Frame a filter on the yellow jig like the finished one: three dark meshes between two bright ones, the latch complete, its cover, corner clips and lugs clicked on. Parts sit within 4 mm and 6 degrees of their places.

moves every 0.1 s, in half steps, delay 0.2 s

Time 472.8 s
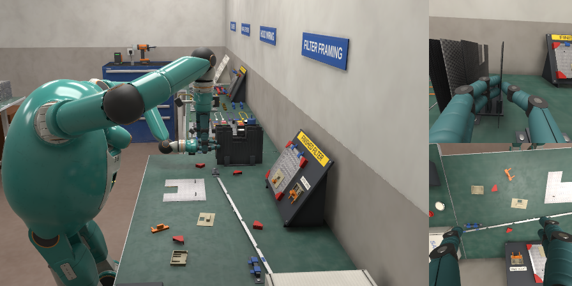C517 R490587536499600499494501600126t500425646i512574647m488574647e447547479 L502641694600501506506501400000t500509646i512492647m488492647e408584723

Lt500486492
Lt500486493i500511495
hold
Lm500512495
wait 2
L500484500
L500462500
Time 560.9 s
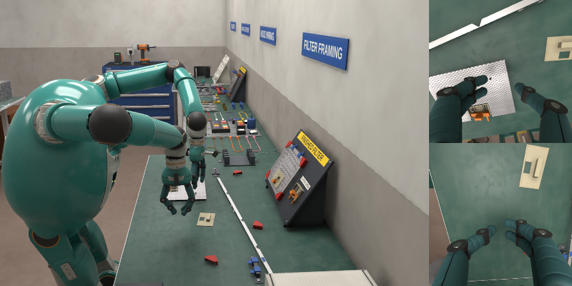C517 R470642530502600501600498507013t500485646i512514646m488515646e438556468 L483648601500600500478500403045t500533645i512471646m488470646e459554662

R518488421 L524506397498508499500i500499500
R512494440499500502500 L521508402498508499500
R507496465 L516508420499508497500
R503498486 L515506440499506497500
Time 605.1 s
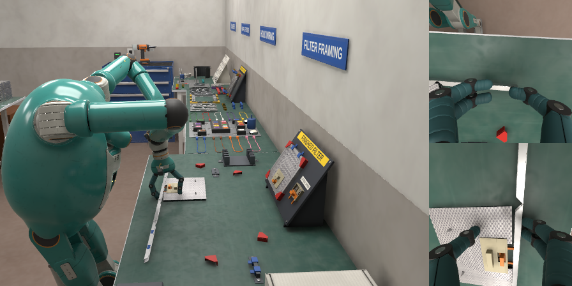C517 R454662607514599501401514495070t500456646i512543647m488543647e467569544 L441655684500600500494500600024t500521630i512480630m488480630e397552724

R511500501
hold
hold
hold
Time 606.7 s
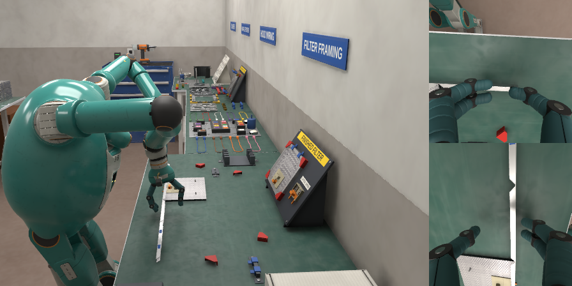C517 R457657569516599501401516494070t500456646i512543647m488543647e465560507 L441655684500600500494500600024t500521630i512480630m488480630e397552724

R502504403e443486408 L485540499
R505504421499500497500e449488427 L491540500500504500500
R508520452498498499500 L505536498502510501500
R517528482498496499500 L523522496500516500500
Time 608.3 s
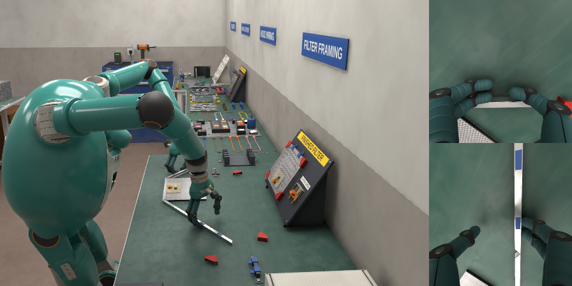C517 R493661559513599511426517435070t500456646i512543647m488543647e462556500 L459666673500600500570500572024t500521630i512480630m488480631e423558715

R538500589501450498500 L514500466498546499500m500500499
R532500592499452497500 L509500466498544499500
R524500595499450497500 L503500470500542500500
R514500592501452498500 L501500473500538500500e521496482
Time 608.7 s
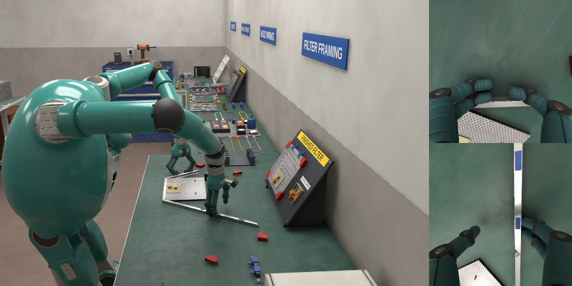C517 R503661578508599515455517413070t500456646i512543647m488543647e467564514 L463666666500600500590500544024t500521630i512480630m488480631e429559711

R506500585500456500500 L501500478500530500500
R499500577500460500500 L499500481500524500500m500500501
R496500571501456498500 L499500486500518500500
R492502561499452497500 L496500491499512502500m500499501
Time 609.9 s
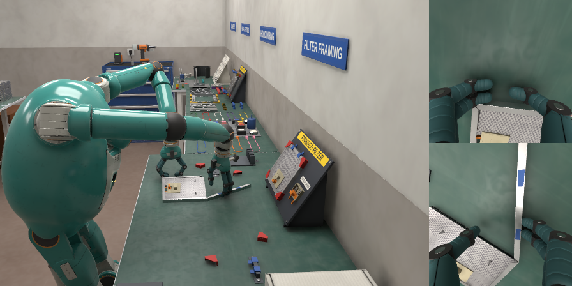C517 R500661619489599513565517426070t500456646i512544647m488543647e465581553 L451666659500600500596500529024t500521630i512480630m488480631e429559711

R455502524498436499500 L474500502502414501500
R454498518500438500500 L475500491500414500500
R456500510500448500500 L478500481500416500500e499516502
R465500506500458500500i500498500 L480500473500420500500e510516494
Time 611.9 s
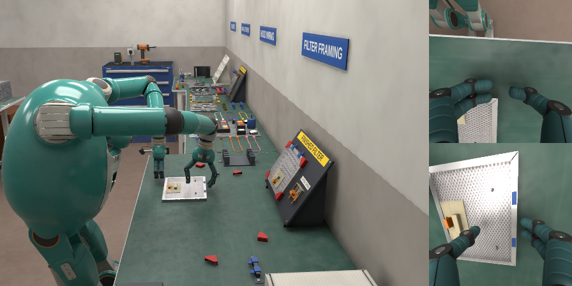C517 R483657624483598499598517505070t500456646i512542647m488543647e462579561 L441661652500600500495500600024t500521630i512480630m488480631e420577718

R506500455499568502500e520480434 L559496509503568499500
R507500440502578501500e521478416 L576496514503580499500
R510498432502582501500e516472408 L584496516504584497500
R510498428500586500500 L587496516504586497500
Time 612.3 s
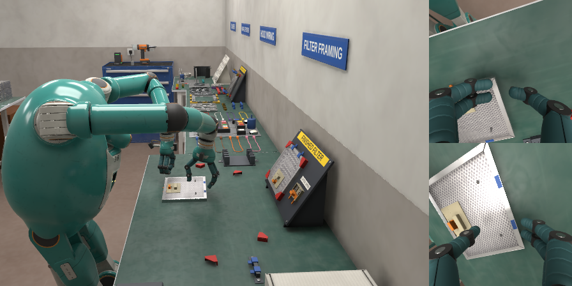C517 R484654616484599505593517467070t500456646i512543647m488543647e466573550 L452658654501600502533498594024t500521630i512480630m488480631e422573717

R508502427499588502500 L584498516504588497500
R509500430500588500500 L586494517502586496500
R509500430500586500500 L586494517500586496500
R509500430500588500500 L586496517501588494500
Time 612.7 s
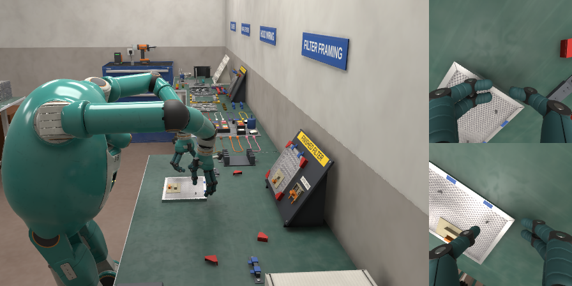C517 R486654601491599514555516418070t500456646i512543647m488543647e469567531 L470657657504600503583495556024t500521630i512480630m488480631e428572713

R508500431499586502500 L586496517501586494500
R509500430499588502500 L586496517498588495500
R508500431500586500500e485466456 L586496517498586495500
R508500431500588500500e485468460 L585496519498586495500
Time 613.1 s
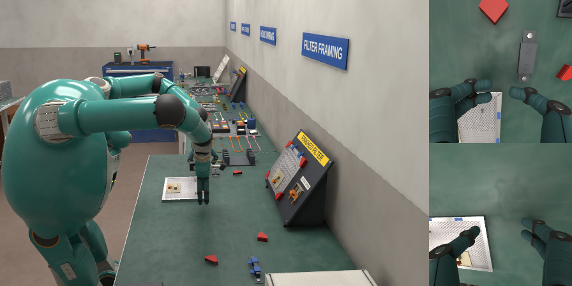C517 R488654586501599516494516401070t500456646i512543647m488543647e467561516 L489655661508600500600492495024t500521630i512480630m488480631e432572710

R508500431501586503500e484476462 L583494518498586495500
R509502430501588503500 L584496518497584496500
R510498431500588500500 L574496515497574496500
R509502430499588502500 L560498512497560496500
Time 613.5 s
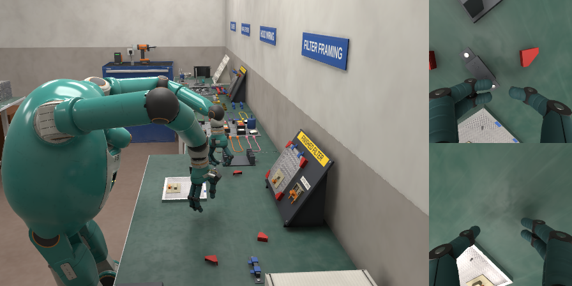C517 R490654571510599512436516425070t500456646i512543647m488543647e464555507 L508654665509599493577489438024t500521630i512480630m488480631e438575704

R508500431499586502500 L543498510499544497500
R509500430499588502500e486490472 L528498506499530497500
R510500431500588500500e487490474 L514500503501516498500
R511500433500586500500e487496474
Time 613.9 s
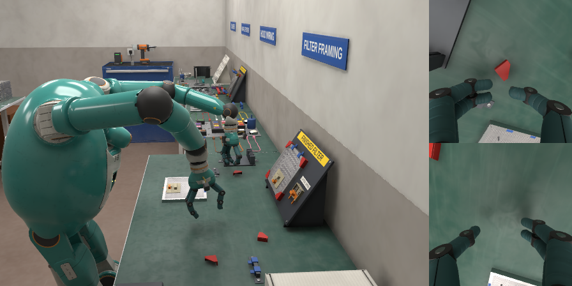C517 R492654556515599503403515479070t500456646i512543647m488543647e461552499 L519654667506599488547487413024t500521630i512480630m488480631e445579695

R510502432502586501500e488500473
R510500431502588501500e487498474
R509502430499586502500
R512498432500586500500
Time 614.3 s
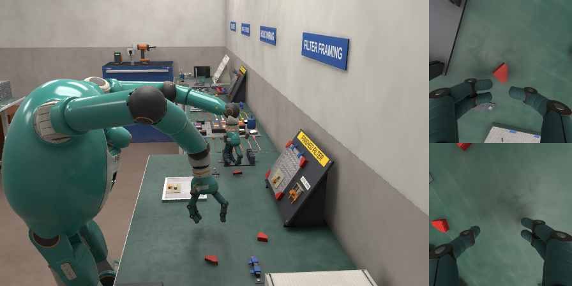C517 R494655540514599494411515542070t500456646i512543647m488543647e457551493 L520654667506599488543487410024t500521630i512480630m488480631e447580693

R510502431502586501500
R510500431502586501500
R510498431500586500500e487500482
R510500431500586500500e488500484
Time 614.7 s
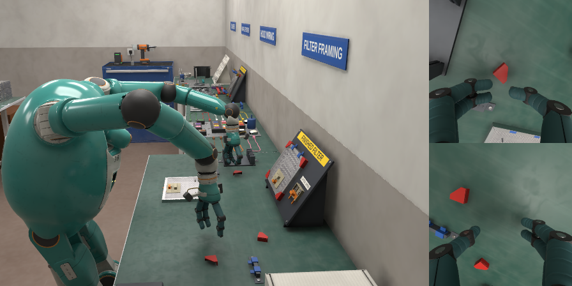C517 R496655525507599487454514588070t500456646i512543647m488543647e454552487 L520654667506599488543487411024t500521630i512480630m488480631e447580694

R512500432500584500500e487504482
R510502432502582501500e488508480
R508502443500570500500
R507500454500554500500
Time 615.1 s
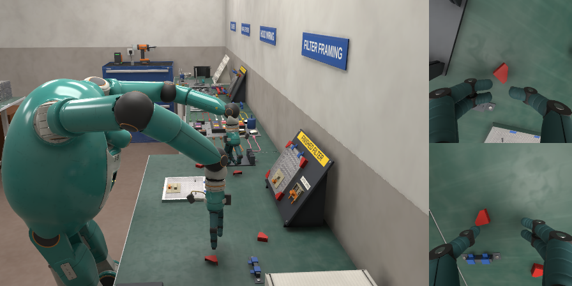C517 R498654510498599486516514598070t500456646i512543647m488543647e451553483 L520654667506599488543487411024t500521630i512480630m488480631e446580693

R507498465501542498500
R505500473501534498500
R501500485500520500500
hold
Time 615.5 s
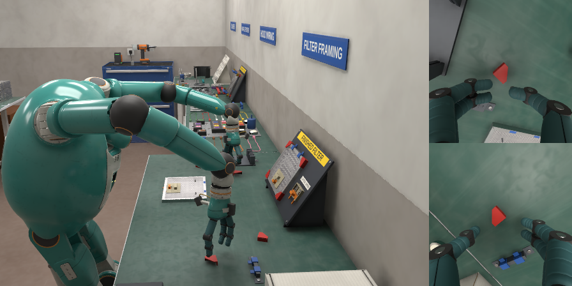C517 R499655501493599488552514584070t500456646i512543647m488543647e449554480 L520654667506599488543487411024t500521630i512480630m488480631e447580694

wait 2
Rt500498500i500502500m500501500
Rt500491502i500509502m500509502
Rt500480502i500520502m500515502
Rt500476501i500523501m500525500
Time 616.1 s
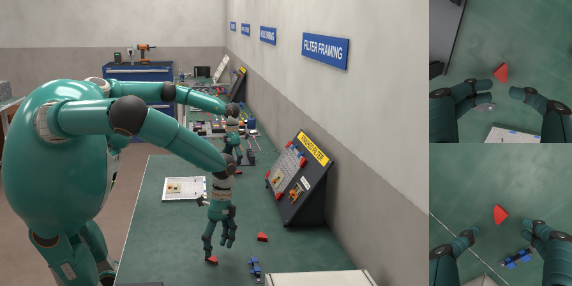C517 R500655500492599489557514581071t500455646i512544647m488544647e449554479 L520654667506599488543487411024t500521630i512480630m488480631e447580694

Rt500479498i500522498m500519499
hold
Rt500494498m500508498
Rt500498500i500503499
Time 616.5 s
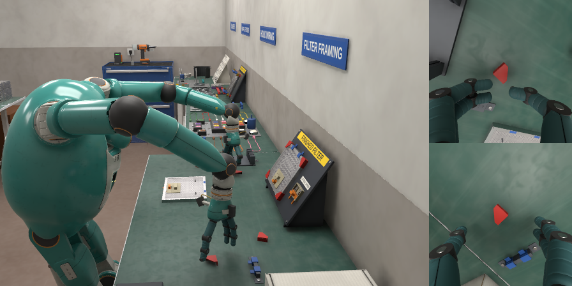C517 R500655500492599489557514581122t500430647i512569648m488568648e449554479 L520654667506599488543487411024t500521630i512480630m488480631e447580694

Rt500498500m500504499
hold
L504506500
L511516501498502499500
L516528500
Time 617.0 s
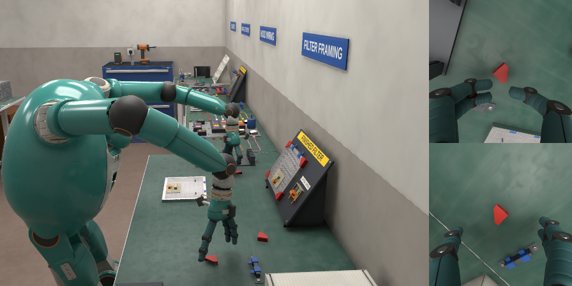C517 R500655500492599489557514581126t500425646i512574647m488574646e449554479 L520654667506599488543487411024t500521630i512480630m488480631e447580694

L517534498499502502500
L513534498
L504530500
L502520501
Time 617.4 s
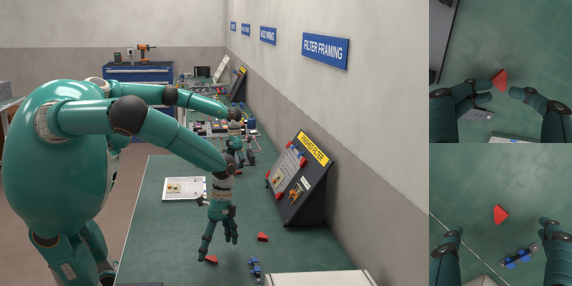C517 R500655500492599489557514581126t500425646i512574647m488574646e449554479 L523659667506599487542486410024t500521630i512480630m488480631e449584689

hold
hold
L500500500t500496500i500504501m500505500
Lt500495500
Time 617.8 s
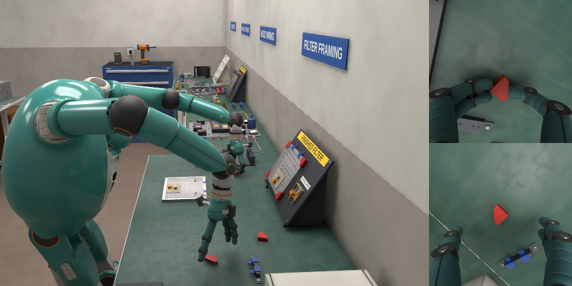C517 R500654500492599489557514581126t500425646i512574647m488574646e449554479 L524663667505599487541486410024t500521630i512480630m488480631e450586687

Lt500495500i500505500m500505500
Lt500496500i500506500m500506500
Lt500500499i500502499m500502499
Lt500498497i500503497m500504497
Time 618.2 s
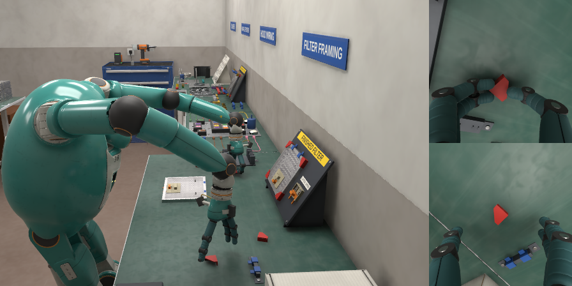C517 R500654500492599489557514581126t500425646i512574647m488574646e449554479 L524663667505599487542486410018t500518630i512483631m488483631e450586687

Lt500495496i500505496m500505496
Lt500494496
Lt500496498i500503499m500502499
hold
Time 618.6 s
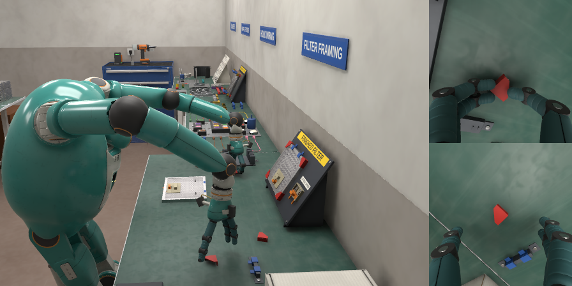C517 R500655500492599489557514581126t500425646i512574647m488574646e449554479 L524663667505599487542486410017t500519629i512484630m488485630e450586687

hold
Rt500508500i500491500m500491500 L500484500
Rt500512500i500488500m500488500 L498470499498502499500
Ri500488500m500488500 L488464498498508499500
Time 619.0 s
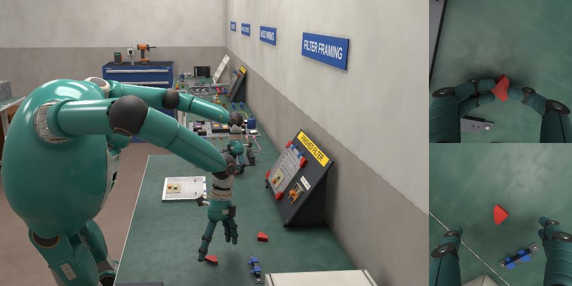C517 R500655500492599489557514581126t500425646i512573647m488574646e449554479 L524663667505599487541486410017t500519629i512484631m488484631e450586687

R500500500t500509499i500489500m500489500 L473470495500518500500
Rt500507500i500489500m500489500 L456478490500536500500
Rt500506500i500489500m500489500 L439488483500554500500
Rt500506500i500489500m500489500 L419496477500568500500
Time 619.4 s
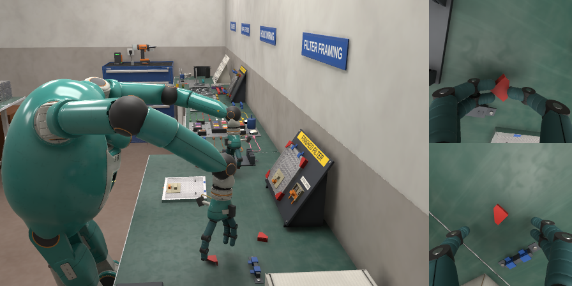C517 R500654500492599489557514581102t500439646i512558647m488558647e449554479 L520656666505599487532486406017t500519629i512484631m488484631e448582692

Rt500507499i500489496m500489496 L407496474499578502500
Rt500508499i500489492m500488492 L401496473499580502500
Rt500508500i500487487m500487487 L405496473499576502500t500495497m500503498e470480534
Rt500509497i500488487m500488487 L418498476499568502500m500504498
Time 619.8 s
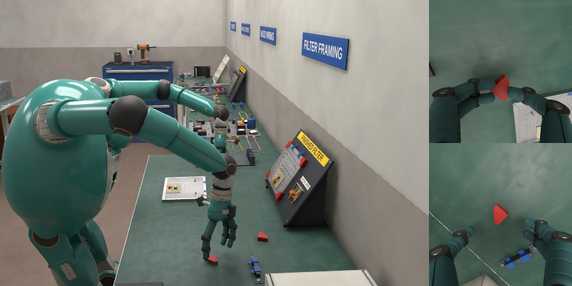C517 R500655500492599489557514581080t500447646i512544645m488544645e449554479 L502655661498599487481486403017t500519629i512484631m488484631e440579702

Rt500509494i500489491m500489491 L437498482499554502500t500494497i500504498
Rt500509491i500490496m500490496 L457498488499536502500t500495497
Rt500511488i500494499m500491499 L473498492499522502500
Rt500511490i500495500m500495500 L487500495
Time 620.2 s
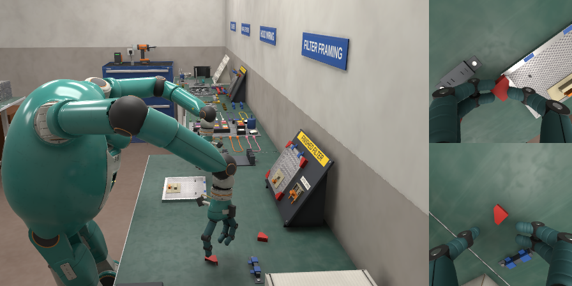C517 R500654500492599489557514581051t500459640i512528631m488528631e449554479 L485655657492599490438487423017t500519629i512484631m488484631e434576708

Rt500509493i500495500m500495500 L496500498500504500500
Rt500507497
Rt500506499 L502500501
Rt500505500
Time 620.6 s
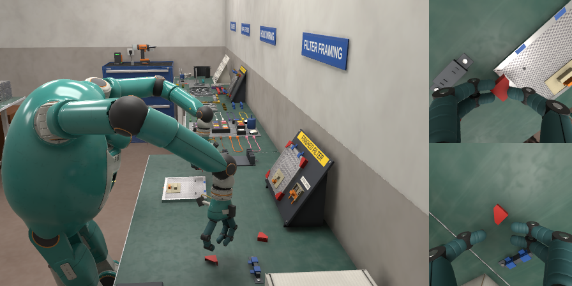C517 R500655500492599489557514581034t500471630i512522631m488522631e449554479 L483654656491599490434486426017t500519629i512484631m488484631e434575708

Rt500504500 L501502498
Rt500503500 L507506495
Rt500501499i500498499m500499499 L518514492
Rt500503498i500496498m500497498 L525522488
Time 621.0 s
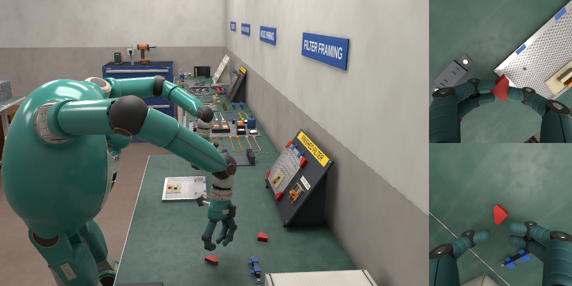C517 R500654500492599489557514581027t500476630i512520631m488520631e449554479 L484655656491599490434486426017t500519629i512484631m488484631e434576708

Rt500502500i500499500m500501500 L523526487
Ri500501501m500501501 L514526492
Ri500502501 L504522497
L496514498
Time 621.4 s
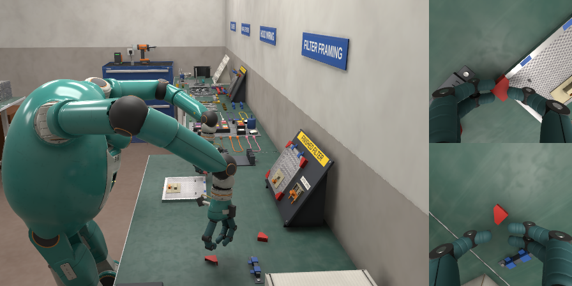C517 R500655500492599489557514581023t500479629i512518630m488519630e449554479 L488659653491599490434486426017t500519629i512484631m488484631e438579705

L494506494
L493502492
L493500492
L496504495
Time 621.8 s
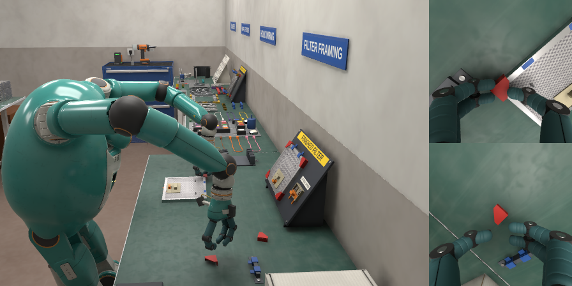C517 R500654500492599489557514581024t500479629i512520631m488520631e449554479 L488662653491599490434486426017t500519629i512484631m488484631e438581704

L498506499
L500506500
hold
hold
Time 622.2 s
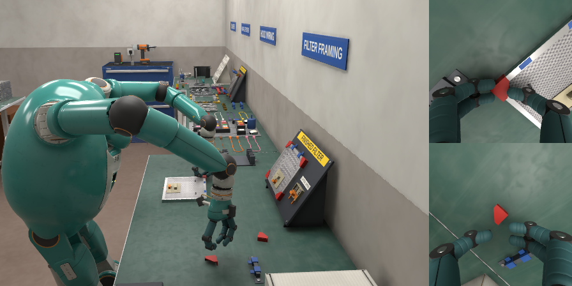C517 R500654500492599489557514581024t500479629i512520631m488520631e449554479 L487663652491599490434486426017t500519629i512484631m488484631e438581704

hold
Lt500498499i500502499m500502499
Lt500501500i500501500m500501500
Lt500502500i500498500m500498500
Lt500503500i500497500m500497500
Li500496500m500496500
Lt500501500i500497500
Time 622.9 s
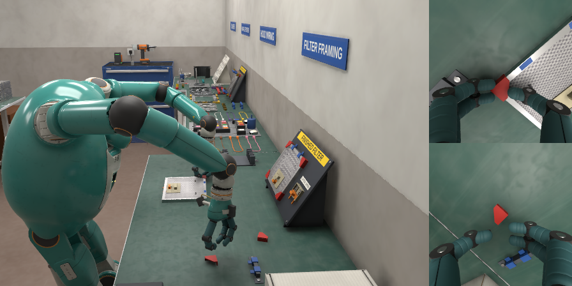C517 R500655500492599489557514581024t500479629i512520631m488520631e449554479 L487663652491599490434486426019t500520629i512484631m488484631e438581704

Lm500498500
hold
L500498500
L500492500
L500488500
L500488500
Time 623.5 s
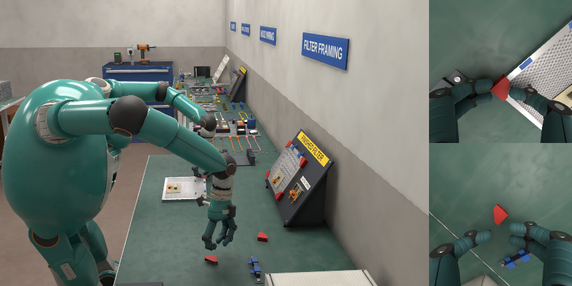C517 R500655500492599489557514581024t500479629i512520631m488520631e449554479 L487663652491599490434486426024t500521629i512480631m488480631e438581704

L498492499504500497500t500494500i500505500m500505500
L497494496509500491500
L497498496513502489500i500505500m500505500
L497502496513502489500t500497500i500505500m500505500
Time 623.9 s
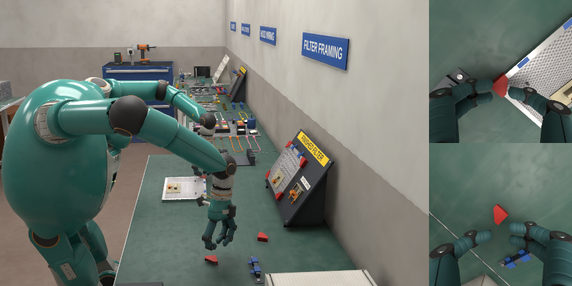C517 R500655500492599489557514581024t500479629i512520631m488520631e449554479 L487660652493599492434489426019t500519629i512482631m488482631e438580704

L499508497509500491500t500498500i500505500m500505500
L498510499t500498500i500505500m500505500
L498516499t500497500i500505500m500505500
L500522500t500496500i500505500m500505500
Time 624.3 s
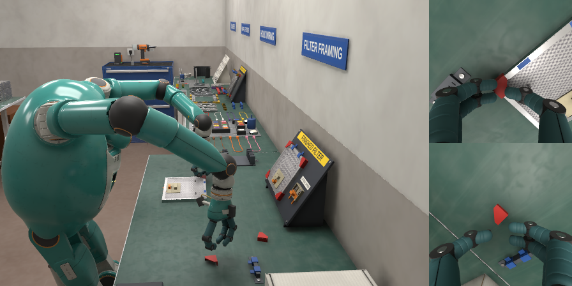C517 R500655500492599489557514581024t500479629i512520631m488520631e449554479 L487661651500600500433500426009t500515629i512488631m488488631e439579703

L500528500t500496500i500505500m500505500
L496536498i500504501
L495538497t500497501i500503501m500504501
hold
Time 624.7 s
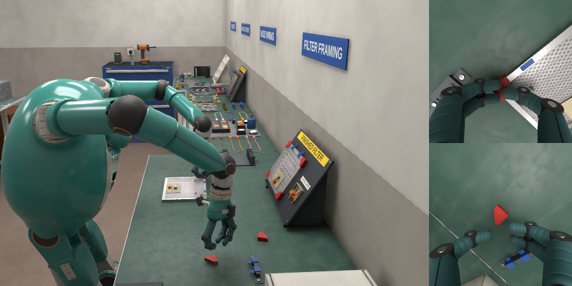C517 R499654500492599489557514581024t500479629i512520631m488520631e449554479 L487663652501600500434501425001t500511628i512493629m488493629e439580703

L493528496t500498502
L491514495t500498502
L491492495t500502502i500499502m500499502
L491466500t500499500i500502500m500501500
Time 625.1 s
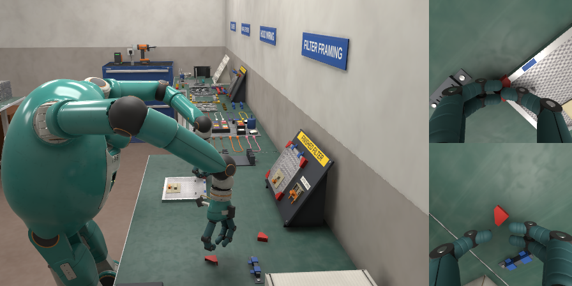C517 R499655500492599489557514581024t500479629i512520631m488520631e449555479 L487663652501600500433501425000t500509627i512494629m488494628e439580703

L493448505t500496498i500504499m500503499e490464510
L491452509t500494497i500505498m500504498
L492472507
Li500504499m500503499
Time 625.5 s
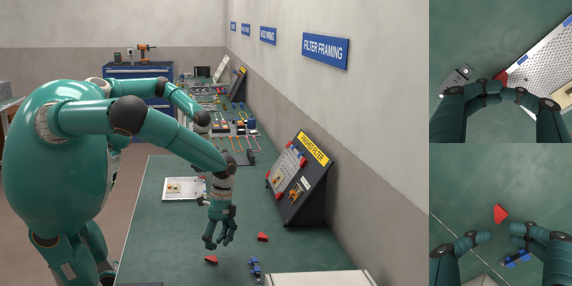C517 R500654500492599489557514581024t500479629i512520631m488520631e449554479 L486655652500600500433500426000t500507628i512496629m488496629e438576705

Lt500497499m500503499
L500500500
Lt500498499i500502499
R496508500 Lt500500501i500500501m500500501
R487520502
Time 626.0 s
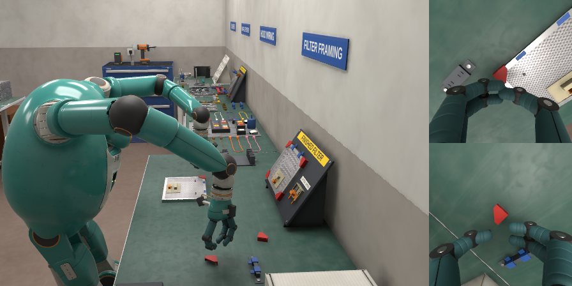C517 R500654500492599489557514581024t500479629i512520631m488520631e449554479 L485653653500600500433500426000t500506628i512498629m488497629e436574706

R482532504
R479540505 Li500500499
R485538503
R493532501
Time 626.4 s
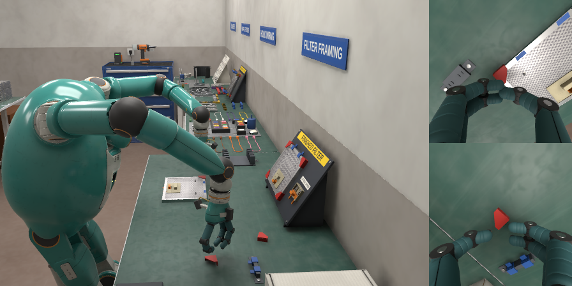C517 R497658500492599489557514581024t500479629i512520631m488520631e449555479 L485653653500600500433500426000t500506629i512497631m488497630e436574706

R498524499
hold
hold
Rt500505500i500496500m500496500
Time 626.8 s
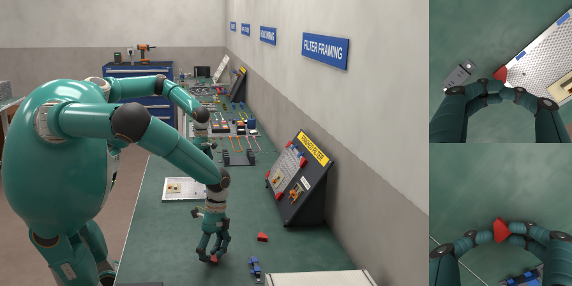C517 R495665500492599489557514581024t500479629i512520631m488520631e450559479 L485653653500600500433500426000t500506629i512497630m488497630e436574706

Ri500495500m500495500
Rt500505500i500495500m500495500
Rt500503500i500495500m500495500
Rt500501499i500499499m500498499
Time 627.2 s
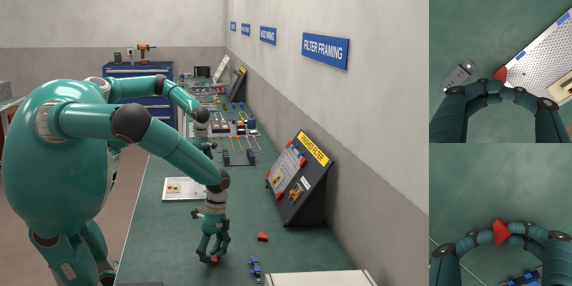C517 R495665500492599489557514581018t500482629i512517631m488518631e450559479 L485653653500600500433500426000t500506629i512497630m488497630e436574706

Rt500503497i500497498m500497498
Rt500506495i500496496m500495496
Ri500496497
Rt500507496i500494498m500494497
Rt500506497i500495499m500495498
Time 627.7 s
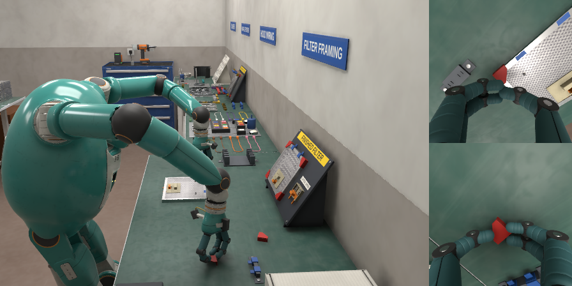C517 R495665500492599489557514581017t500482630i512516631m488516631e450559479 L485653653500600500433500426000t500506629i512497630m488497630e436574706

Rt500505498i500496499
R500498500
R500486500i500496498 L500500504500488500500t500503500i500497500m500497500
R498472504t500506497 L500500509500472500500t500510501i500489501m500489501
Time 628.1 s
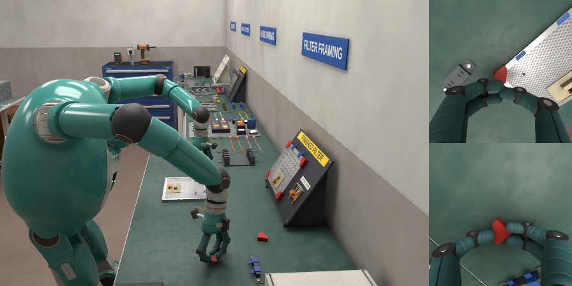C517 R495665500492599489557514581017t500482630i512516631m488516631e450559479 L485653653500600500433500426000t500506629i512497630m488497630e436574706

R495466513500494500500 L501500514499456502500t500514502i500484501m500484501
R488468526500484500500 L501502519499444502500t500512501m500486500
R479480543500464500500i500495498 L501502523497428501500t500507500
R472492560500444500500e506480515 L502500526498416499500
